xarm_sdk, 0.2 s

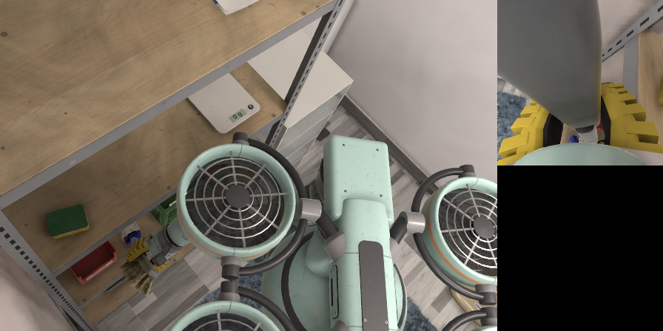R 69 454 537, -41 62 -67, 40 78 48, 33. Camera -230 385 1739, 45 -14 -88, 6 -98 19
arm.set_servo_cartesian([69.0, 453.8, 537.3, 144.2, -34.3, 175.1])
arm.set_gripper_position(327)

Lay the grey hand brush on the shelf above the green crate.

arm.set_servo_cartesian([69.0, 453.8, 560.3, 144.1, -34.3, 175.1])
arm.set_gripper_position(27)
